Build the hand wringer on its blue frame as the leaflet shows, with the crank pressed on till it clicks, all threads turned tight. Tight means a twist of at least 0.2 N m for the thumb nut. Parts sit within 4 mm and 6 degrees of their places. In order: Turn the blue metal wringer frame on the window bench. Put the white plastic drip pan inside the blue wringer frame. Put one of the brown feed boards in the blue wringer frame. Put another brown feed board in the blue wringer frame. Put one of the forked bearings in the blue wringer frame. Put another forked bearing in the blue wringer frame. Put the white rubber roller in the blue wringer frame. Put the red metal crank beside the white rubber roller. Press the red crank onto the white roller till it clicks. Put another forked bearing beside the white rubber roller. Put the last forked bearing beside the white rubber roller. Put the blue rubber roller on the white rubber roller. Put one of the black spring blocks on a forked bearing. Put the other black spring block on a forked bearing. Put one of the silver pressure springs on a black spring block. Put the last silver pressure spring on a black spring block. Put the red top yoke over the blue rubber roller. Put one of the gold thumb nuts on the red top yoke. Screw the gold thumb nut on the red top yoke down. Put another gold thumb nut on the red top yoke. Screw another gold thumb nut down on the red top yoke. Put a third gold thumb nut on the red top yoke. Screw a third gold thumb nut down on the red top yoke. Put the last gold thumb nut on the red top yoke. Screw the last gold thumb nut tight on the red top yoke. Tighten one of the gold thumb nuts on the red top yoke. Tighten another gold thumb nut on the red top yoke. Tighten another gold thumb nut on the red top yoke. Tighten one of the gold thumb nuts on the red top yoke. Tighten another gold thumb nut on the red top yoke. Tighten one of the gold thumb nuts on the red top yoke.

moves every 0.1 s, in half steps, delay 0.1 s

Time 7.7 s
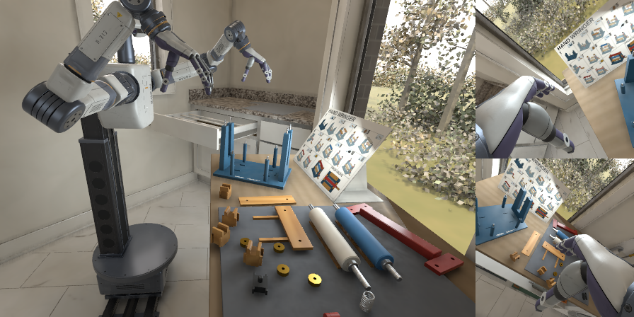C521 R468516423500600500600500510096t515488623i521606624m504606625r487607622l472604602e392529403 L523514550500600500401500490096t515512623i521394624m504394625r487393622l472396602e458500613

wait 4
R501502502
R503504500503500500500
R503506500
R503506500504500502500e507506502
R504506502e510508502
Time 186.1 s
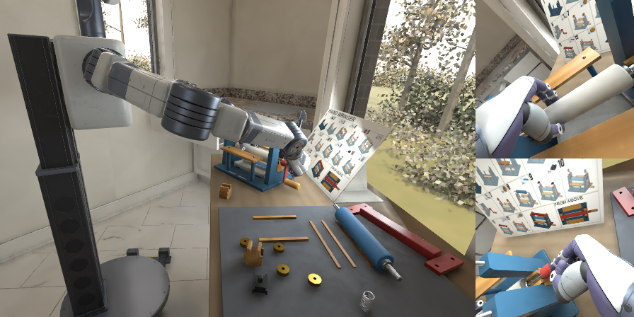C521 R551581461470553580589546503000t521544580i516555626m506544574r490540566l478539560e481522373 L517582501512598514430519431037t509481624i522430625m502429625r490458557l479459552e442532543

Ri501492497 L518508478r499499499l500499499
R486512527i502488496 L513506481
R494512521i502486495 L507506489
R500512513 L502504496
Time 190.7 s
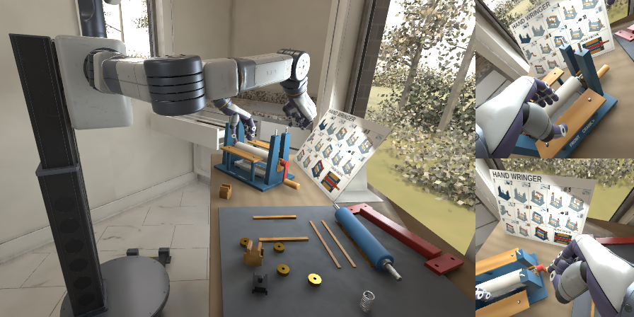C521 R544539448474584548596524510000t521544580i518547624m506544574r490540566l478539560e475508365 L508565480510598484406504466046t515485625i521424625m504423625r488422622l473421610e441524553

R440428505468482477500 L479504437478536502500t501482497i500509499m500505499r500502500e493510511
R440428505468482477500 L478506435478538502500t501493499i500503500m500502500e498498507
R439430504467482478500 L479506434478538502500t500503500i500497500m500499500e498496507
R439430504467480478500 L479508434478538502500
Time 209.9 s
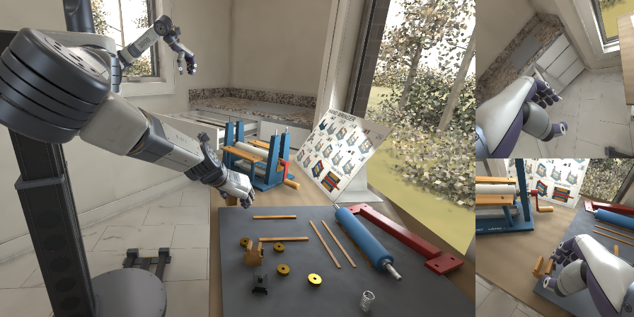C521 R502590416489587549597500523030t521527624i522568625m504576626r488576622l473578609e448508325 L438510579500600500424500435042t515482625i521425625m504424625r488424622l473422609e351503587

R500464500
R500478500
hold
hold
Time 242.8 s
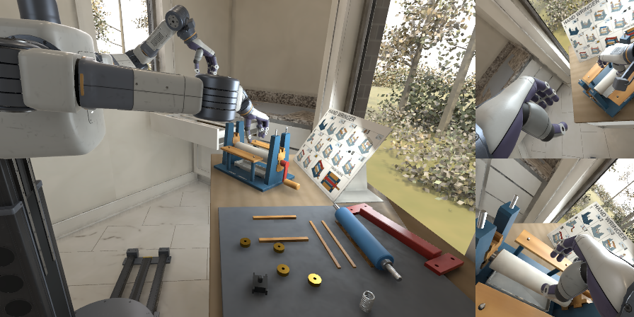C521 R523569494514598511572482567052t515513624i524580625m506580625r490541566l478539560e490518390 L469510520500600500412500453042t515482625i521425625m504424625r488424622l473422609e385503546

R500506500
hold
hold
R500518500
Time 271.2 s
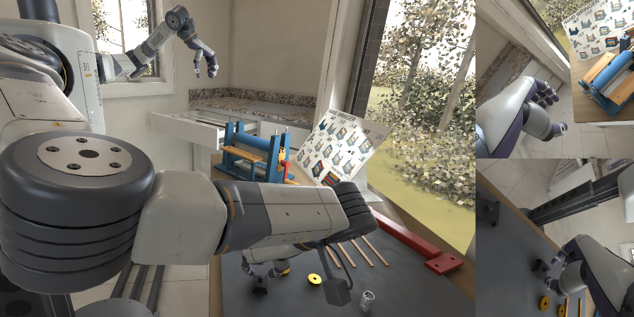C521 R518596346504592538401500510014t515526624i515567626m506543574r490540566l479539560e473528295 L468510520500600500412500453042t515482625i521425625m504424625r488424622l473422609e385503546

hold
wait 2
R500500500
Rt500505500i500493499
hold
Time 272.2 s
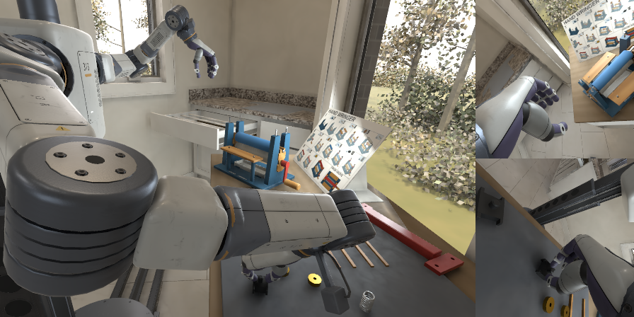C521 R518598346504592538401500510005t515532624i516559625m506543574r490540566l479539560e473529295 L468510520500600500412500453042t515482625i521425625m504424625r488424622l473422609e385503546

Rt500504500i501495500
Rt500501500i500498499
Rt501505498i501494497m500500499r500500499l500500499
Rt501510497i502490496m500500497r500500497l500500497
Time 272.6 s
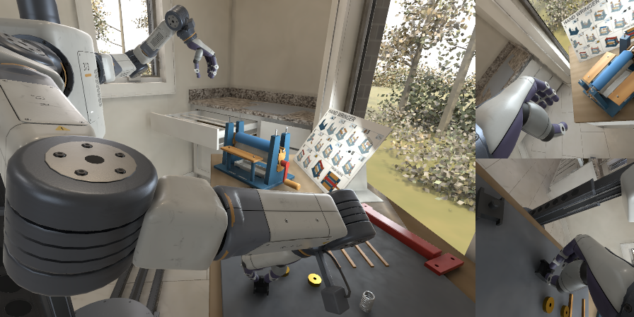C521 R518598346504592538401500510003t515532625i516557626m506543574r490540566l479539560e473529295 L468510520500600500412500453042t515482625i521425625m504424625r488424622l473422609e385503546

R500498500t501511496i502489496
R500488500m500500497r500500497l501500497
R500474500t501511497m500500497r500500497l501501497
R500460500m500500497
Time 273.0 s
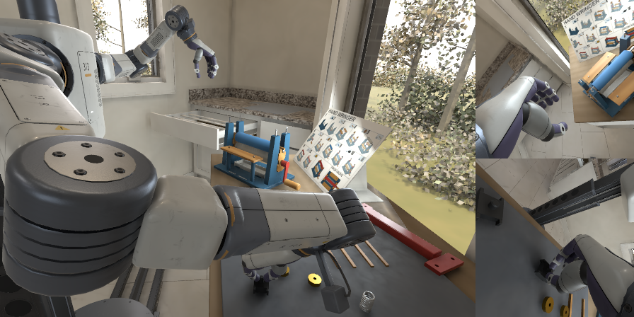C521 R518596346504592538401500510000t515535623i517555625m506544571r490540562l479539556e472528295 L468510520500600500412500453042t515482625i521425625m504424625r488424622l473422609e385503546

R500454500m500500497r500500497l500500498e502478493
R500456500m500500497r500501497l500500498
R500464500
R500478500m500500497r500501498l500501498
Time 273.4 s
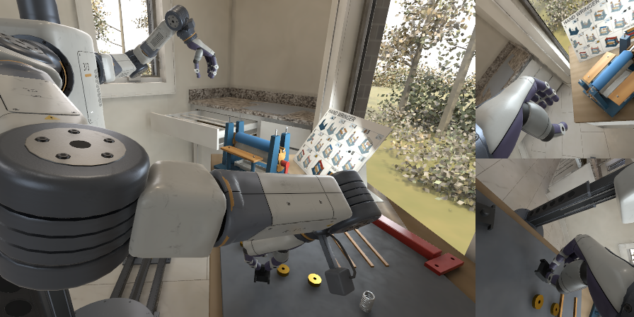C521 R518588346504592538401501510000t515535624i517555625m506544567r490541559l479540553e472524293 L468510520500600500412500453042t515482625i521425625m504424625r488424622l473422609e385503546

hold
Rm500500497r500501498
hold
Rm500501498l500501499
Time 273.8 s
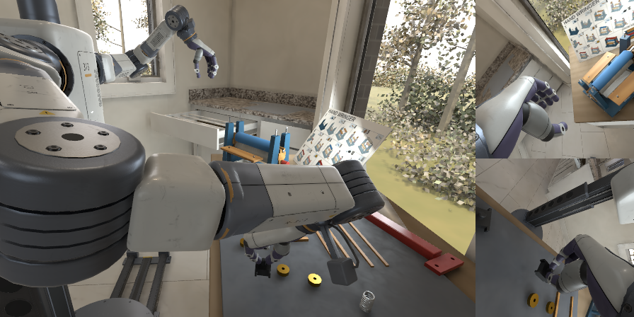C521 R518586346504592538401500510000t515535624i517555625m507544564r490542557l478541552e472524293 L468510520500600500412500453042t515482625i521425625m504424625r488424622l473422609e385503546

R502496512500502500500r499501499
R505486532500504500500
R513472560500508500500
R516460583501512502500
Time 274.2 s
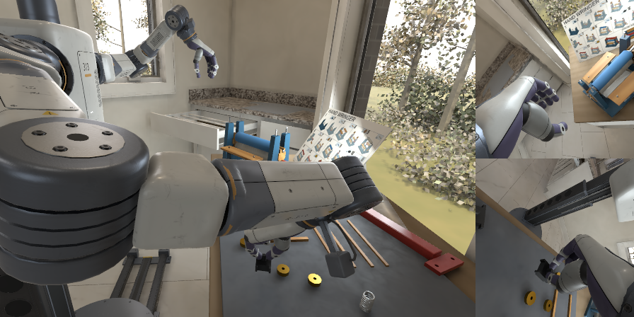C521 R519584351505592538401500513000t515535624i517555625m507545563r490542556l478542551e474524295 L468510520500600500412500453042t515482625i521425625m504424625r488424622l473422609e385503546

R520452600501516502500
R519448606500518500500
R521448607500518500500e541490547
R521448607500516500500
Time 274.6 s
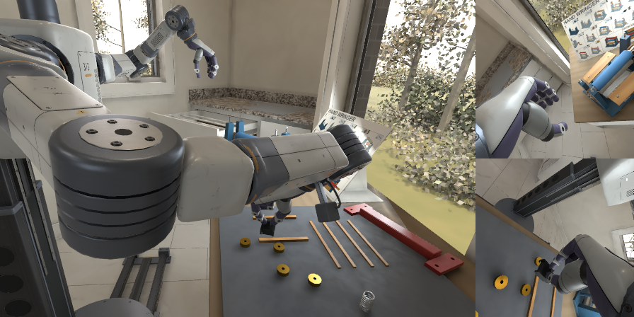C521 R523575371509593537403500523000t515535624i517555625m507545563r490542556l478542551e480524302 L468510520500600500412500453042t515482625i521425625m504424625r488424622l473422609e385503546

R521448607501516502500
R521450607501516502500
R522450606500518500500
R521448607502518499500e538482565
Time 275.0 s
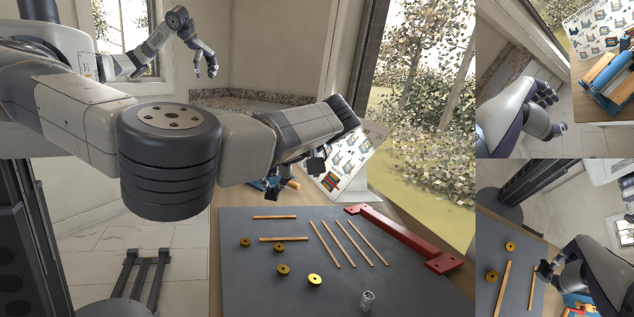C521 R527565391512593536406499534000t515535624i517555625m507545563r490542556l478542551e488523314 L469510520500600500412500453042t515482625i521425625m504424625r488424622l473422609e386503546

R521448607502518499500
R521448607502516499500
R521450607500516500500
R521450607500516500500
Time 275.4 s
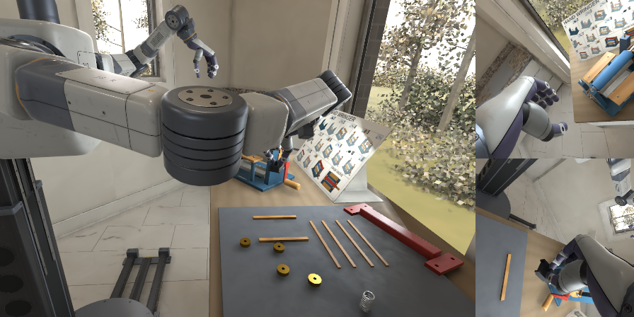C521 R531556411516593534410499544000t515535624i517555625m507545563r490542556l478542551e494519328 L468510520500600500412500453042t515482625i521425625m504424625r488424622l473422609e385503546

R521448607501518502500e523470582
R521448607503518500500e520466584
R522448606502516499500e515466591
R521450607500516500500e509464596
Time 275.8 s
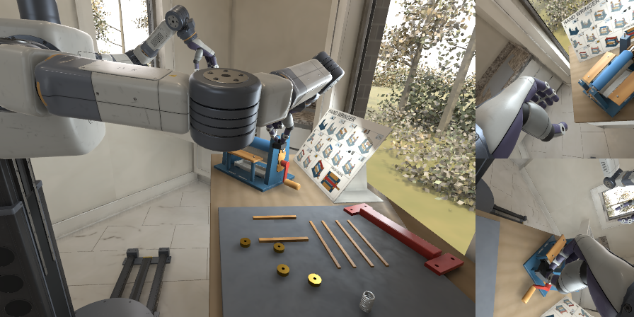C521 R535546431519592533416498553000t515535624i517555625m507545563r490542556l478542551e498513344 L468510520500600500412500453042t515482625i521425625m504424625r488424622l473422609e385503546

R521448607500516500500
R521450607500518500500
R521448607502518499500
R522450609502518499500
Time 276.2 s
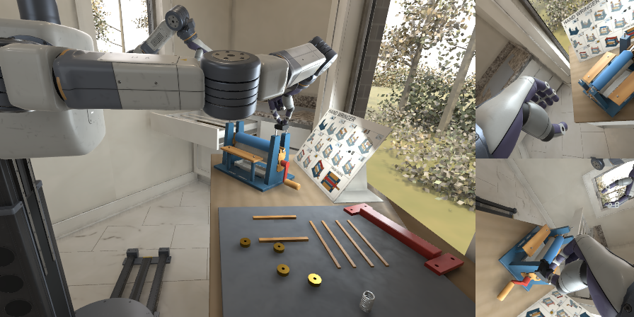C521 R539536451522593530422498563000t515535624i517555625m507545563r490542556l478542551e498506365 L469510520500600500412500453042t515482625i521425625m504424625r488424622l473422609e386503546

R519460596502514499500
R513482572500510500500
R511498551500508500500
R512506540502508499500
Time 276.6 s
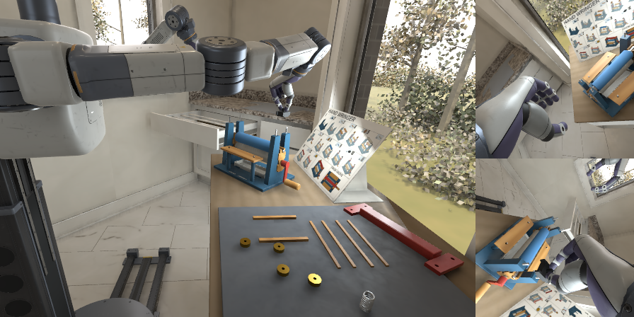C521 R542532467524593529427498568000t515535624i517555625m507545563r490542556l478542551e492500386 L468510520500600500412500453042t515482625i521425625m504424625r488424622l473422609e386503546

R510510538500506497500
R506536526
R500564516499502498500
R501580502
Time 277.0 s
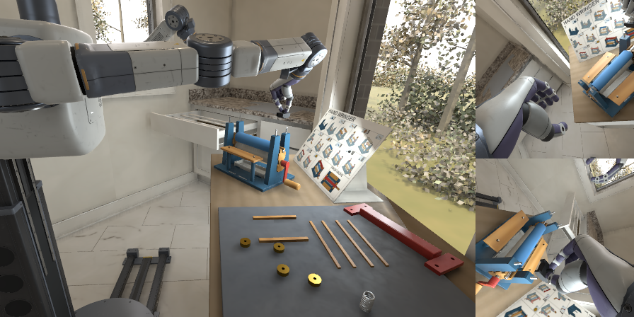C521 R543537472526592528429499570000t515535624i517555625m507545563r490542556l478542551e487501396 L468510520500600500412500453042t515482625i521425625m504424625r488424622l473422609e386503546

R503568497
R503544497
hold
hold
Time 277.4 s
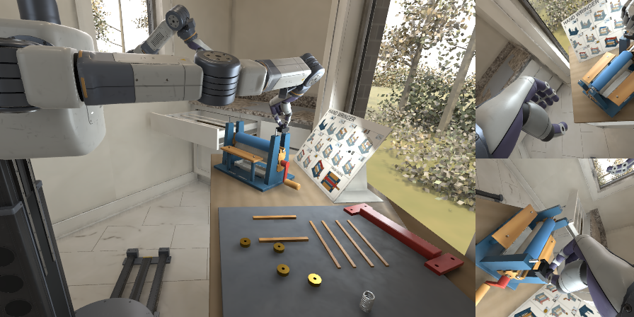C521 R544547471526592528429498571000t515535624i517555625m507545563r490542556l478542551e490507392 L469510519500600500412500453042t515482625i521425625m504424625r488424622l473422609e386503546

R498498501
hold
hold
hold
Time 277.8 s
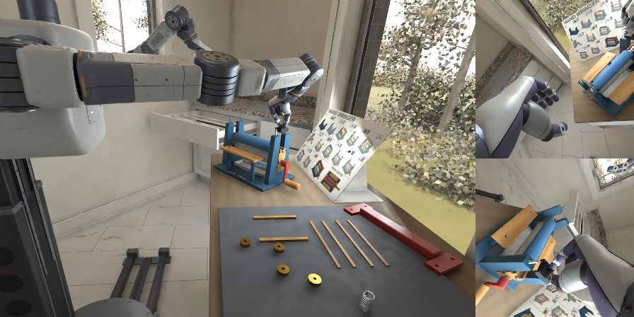C521 R544547472526592528429498571000t515535624i517555625m507545563r490542556l478542551e490507392 L469510520500600500412500453042t515482625i521425625m504424625r488424622l473422609e386503546

R497504500501500502500
R497508500501498502500
R499510498
R500510500
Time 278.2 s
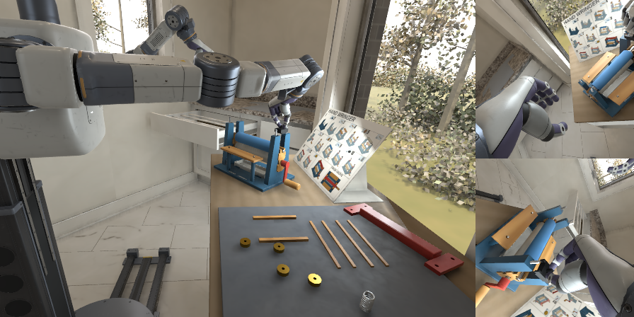C521 R543548472525592529429498570000t515535624i517555625m507545563r490542556l478542551e490508392 L468510520500600500412500453042t515482625i521425625m504424625r488424622l473422609e386503546

R500510500
R500510500
hold
R500504500
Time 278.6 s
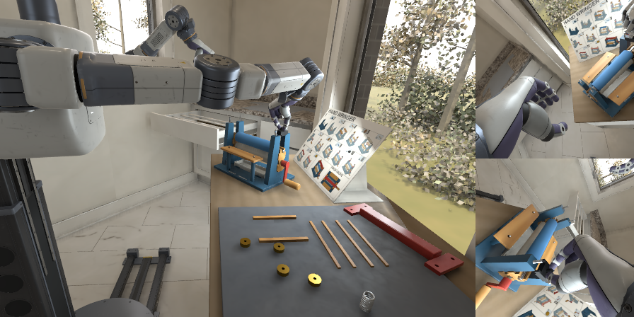C521 R543550472525592529429498570000t515535624i517555625m507545563r490542556l478542551e490509392 L468510520500600500412500453042t515482625i521425625m504424625r488424622l473422609e386503546

hold
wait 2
R500502500
R500504500498500501500
R500508500
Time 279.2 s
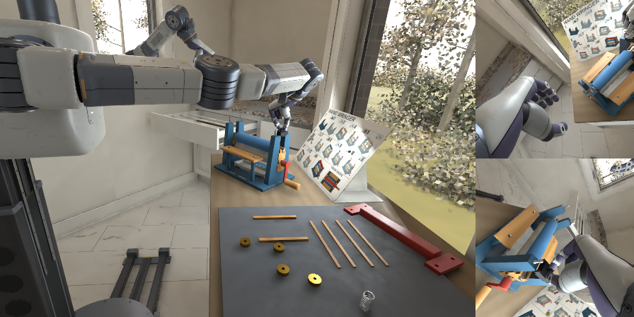C521 R543550471525592529429498570000t515535624i517555625m507545563r490542556l478542551e490509392 L468510520500600500412500453042t515482625i521425625m504424625r488424622l473422609e386503546

R500506503
R500506500
hold
hold
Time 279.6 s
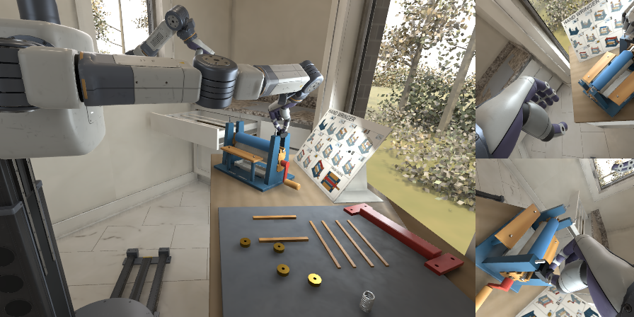C521 R543551472525593528429498570000t515535624i517555625m507545563r490542556l478542551e489509393 L468510520500600500412500453042t515482625i521425625m504424625r488424622l473422609e386503546

hold
hold
R500518500
R500534500502500499500
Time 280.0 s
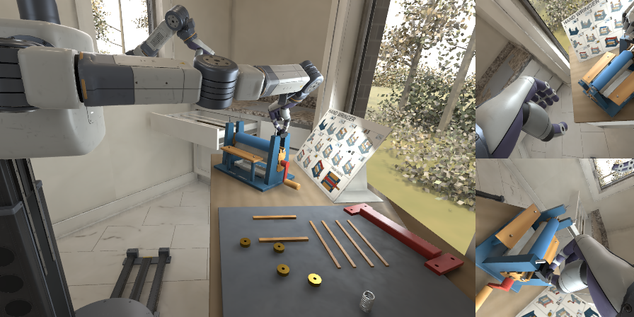C521 R543552472525593528429498570000t515535624i517555625m507545563r490542556l478542551e489509393 L468510520500600500412500453042t515482625i521425625m504424625r488424622l473422609e386503546

R500544500
R502540499502498499500
R500534500
R498526501
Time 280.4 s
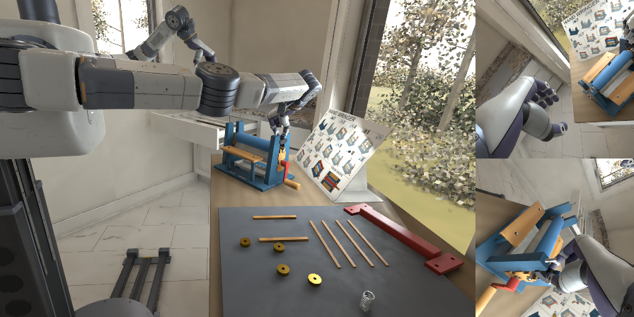C521 R544559471525592529428497570000t515535624i516555625m507545563r490542556l478542551e489514393 L469510520500600500412500453042t515482625i521425625m504424625r488424622l473422609e386503546

R498516501
hold
hold
hold
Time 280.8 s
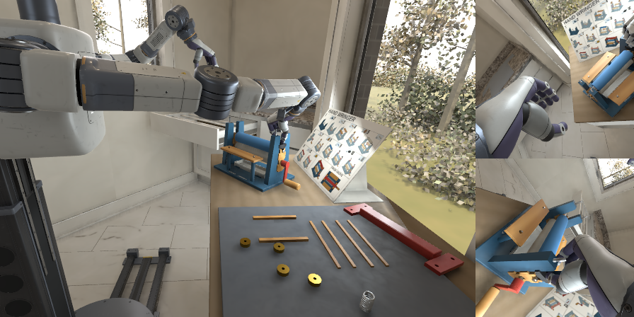C521 R543562472525592529428498569000t515535624i516555625m507545563r490542556l478542551e489515393 L469510520500600500412500453042t515482625i521425625m504424625r488424622l473422609e386503546

hold
hold
hold
R502498499
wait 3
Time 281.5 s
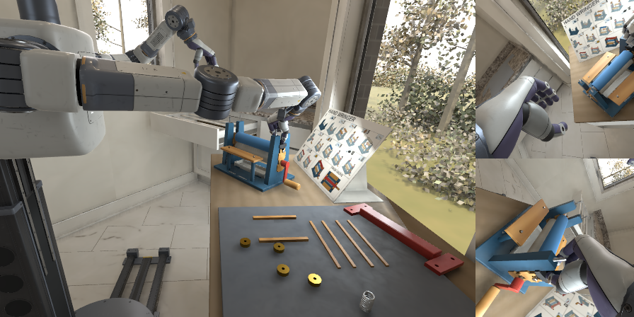C521 R543562471525592529428498569000t515535624i516555625m507545563r490542556l478542551e489515393 L468510520500600500412500453042t515482625i521425625m504424625r488424622l473422609e386503546

hold
Rt501507498i501493498
Rt500502499i500498499
Rt500499500i500501500
Rt500497500i500503500
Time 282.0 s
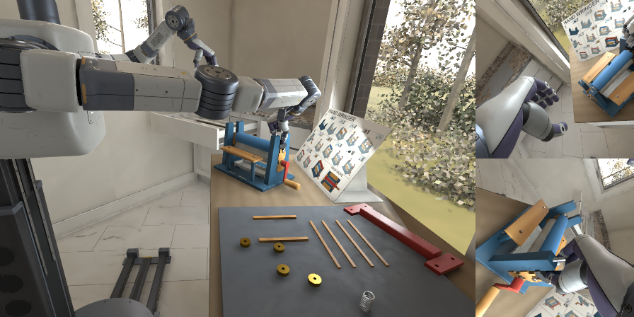C521 R543562471525592529428498569001t515534624i516556625m507545563r490542556l478542551e489515393 L468510520500600500412500453042t515482625i521425625m504424625r488424622l473422609e386503546

Rt500496500i500504500
hold
Ri499504500m500500502r500498502l500499501
Ri499504500m500499507r500498506l501498505
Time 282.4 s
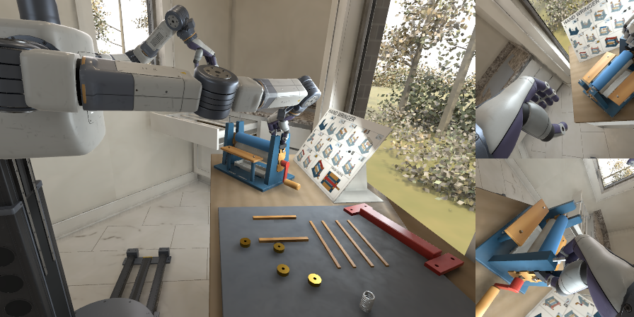C521 R543562472525592529428498569007t515530624i516560625m507545563r490542556l478542551e489515393 L468510520500600500412500453042t515482625i521425625m504424625r488424622l473422609e386503546

Rm500499505r500500505l500499504
Rt500499501i499502501m500497505r500500503l501498504
R500498500m500498504r500500502l501498503
R500488500r500500502l501499503
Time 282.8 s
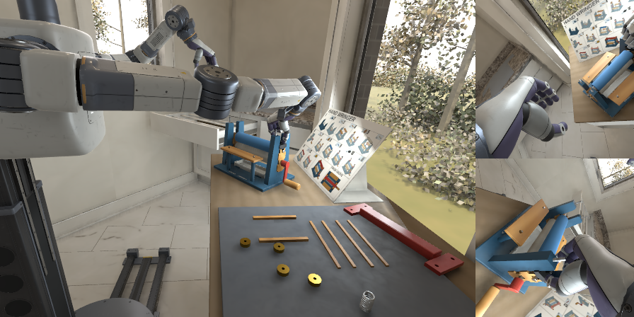C521 R543562472525592529428498569009t515529624i515564626m507542569r490541561l478539556e489515393 L468510520500600500412500453042t515482625i521425625m504424625r488424622l473422609e386503546

R500474500m500500502r500500502
R500458500m500501502r500500502e505474488
R500448500r500500502l500500501
R500436500r500500502l500500501
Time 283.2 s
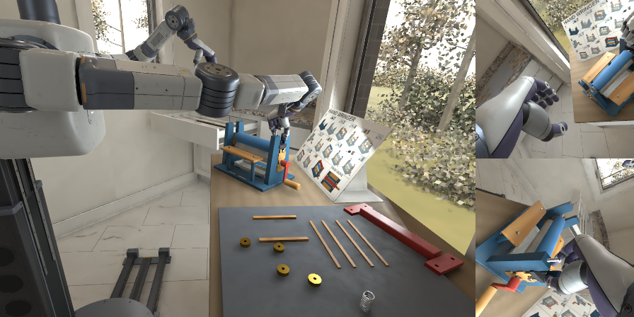C521 R543556472525592529428498569009t515529625i515564626m507542572r490541564l479539558e490511392 L469510520500600500412500453042t515482625i521425625m504424625r488424622l473422609e386503546

R498432501m499501501
R498442501m499501501
R500458500m500501501
R500480500
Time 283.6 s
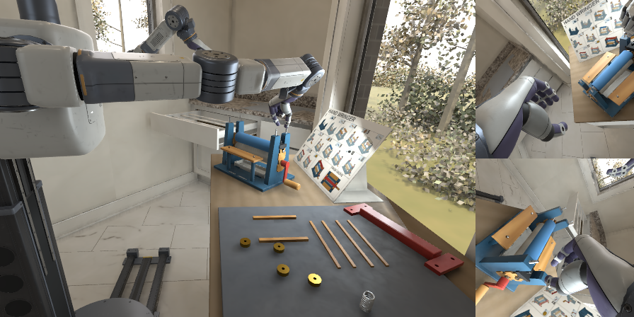C521 R543545472525592529428498569010t515529625i515564626m506543573r490541566l478539559e489505393 L468510520500600500412500453042t515482625i521425625m504424625r488424622l473422609e385503546

hold
R500500500
hold
hold
R498466491t500497500i500503500
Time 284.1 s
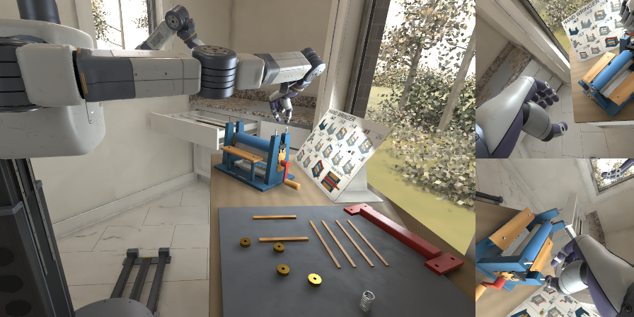C521 R543543472525592529428498569010t515529625i515564626m507544574r490541566l478539559e489504394 L468510520500600500412500453042t515482625i521425625m504424625r488424622l473422609e385503546

R498438481
R494432461502502499500
R489458442500504500500
R487480428500504500500e539510375
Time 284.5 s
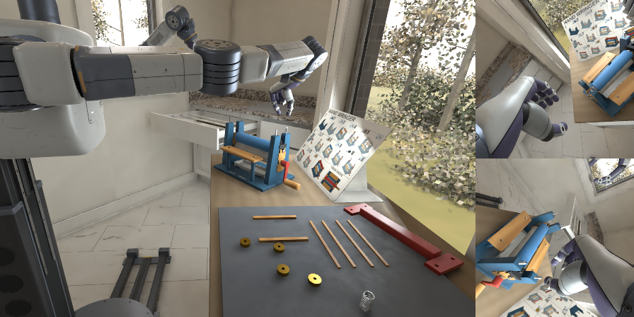C521 R543533467526592529429498570014t514526625i515566626m507544574r490541566l478539559e494502381 L468510520500600500412500453042t515482625i521425625m504424625r488424622l473422609e385503546

R483502413500504500500e533516370
R478524401500504500500e523526357
R475538391500504500500
R475540388500504500500
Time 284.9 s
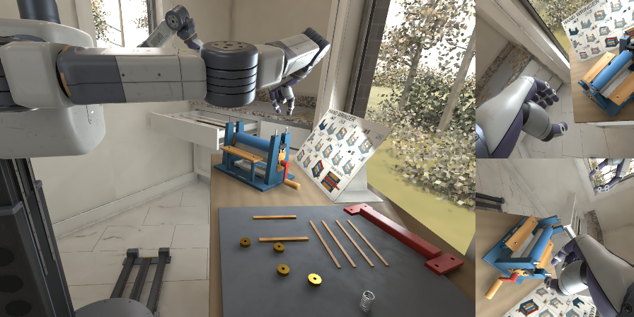C521 R539535450527592528431498572014t514526625i515567626m507544574r490541566l478539559e499506355 L469510520500600500412500453042t515482625i521425625m504424625r488424622l473422609e385503546

R475542388498504501500
R475540391500504503500e481526379
R478542391498506501500
R478542391500506500500
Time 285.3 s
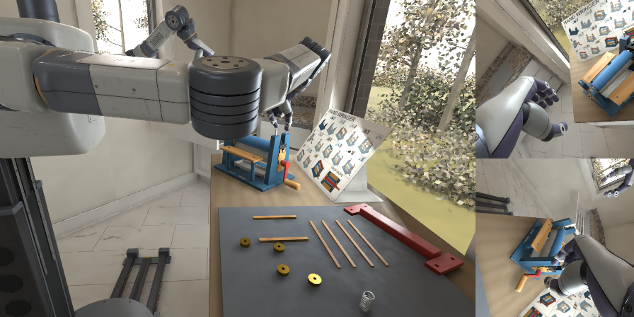C521 R535543429528592527433498574014t514526625i515567626m507544574r490541566l478539559e496512331 L469510520500600500412500453042t515482625i521425625m504424625r488424622l473422609e385504546

R478540391
R477542390500504500500
R477540390498504501500e450514404
R478542388498506501500e445510408
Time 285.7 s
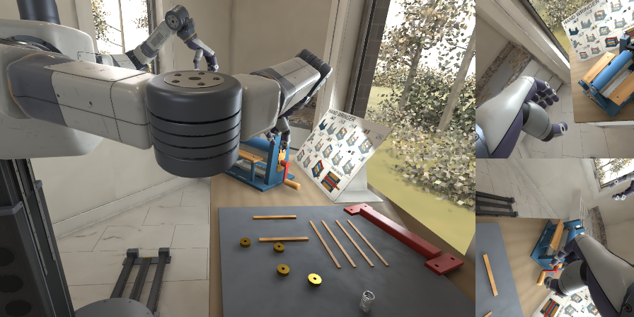C521 R531550409530592526436499577014t514526625i515567626m507544574r490541566l478539559e488516312 L468510520500600500412500453042t515482625i521425625m504424625r488424622l473422609e385503546

R478542388498506501500e440504412
R477544390500506500500e437504417
R478540391500506500500
R477542390
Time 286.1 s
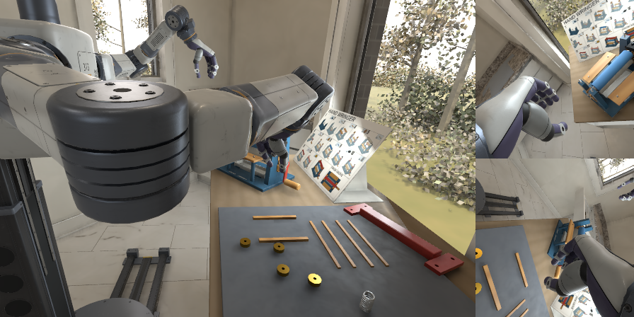C521 R526558388530592525439499579014t514526625i515567626m507544574r490541566l478539559e476517295 L468510520500600500412500453042t515482625i521425625m504424625r488424622l473422609e386504546

R478540388498504501500
R480542390498504501500
R480542390500506500500
R477542390500506500500
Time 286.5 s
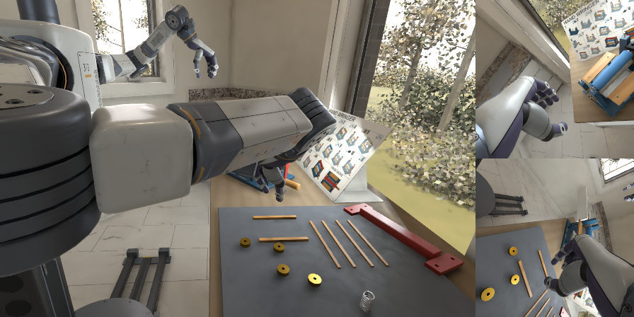C521 R522566367531592524441499581014t514526625i515567626m507544574r490541566l478539559e462516284 L468510520500600500412500453042t515482625i521425625m504424625r488424622l473422609e386504546

R477540390499506498500
R477540390497506500500
R480542390497506500500
R480542390500506500500
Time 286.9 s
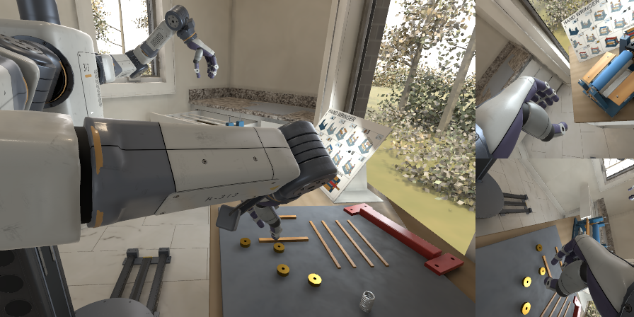C521 R518574346533592522445500583014t514526625i515567626m507544574r490541566l478539559e449513276 L468510520500600500412500453042t515482625i521425625m504424625r488424622l473422609e386504546

R480542390500504500500
R478542391500504500500
R479540396498504501500
R481536404498506501500
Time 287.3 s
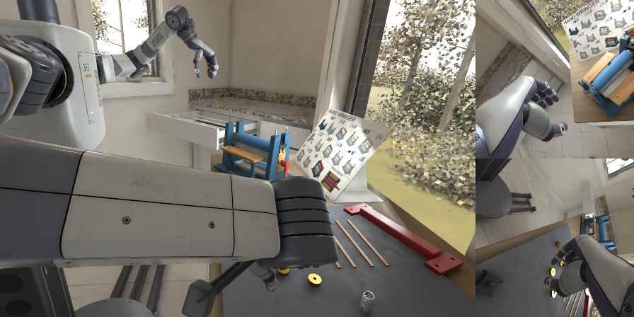C521 R514582325533592521447500585014t514526625i515567626m507544574r490541566l478539559e441508272 L468510520500600500412500453042t515482625i521425625m504424625r488424622l473422609e386504546

R485528422
R490520446
R493512472499502498500
hold
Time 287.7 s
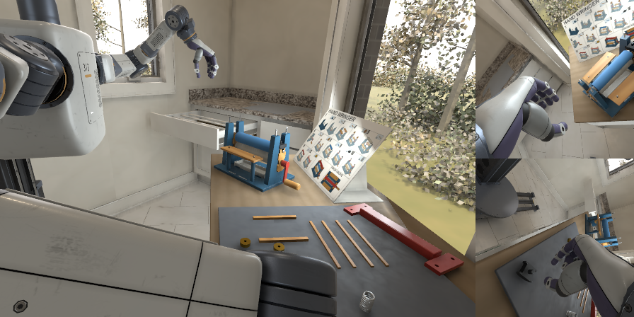C521 R511586311533592520449500586014t514526625i515567626m507544574r490541566l478539559e439507272 L468510520500600500412500453042t515482625i521425625m504424625r488424622l473422609e386504546

R500500500
hold
hold
hold
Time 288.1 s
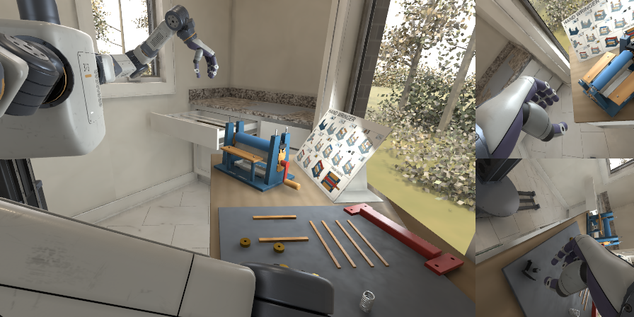C521 R511587311534592519450501586014t514526625i515567626m507544574r490541566l478539559e438507272 L468510520500600500412500453042t515482625i521425625m504424625r488424622l473422609e386504546

R501514502501498502500
R501530502
R500544500
R502546499
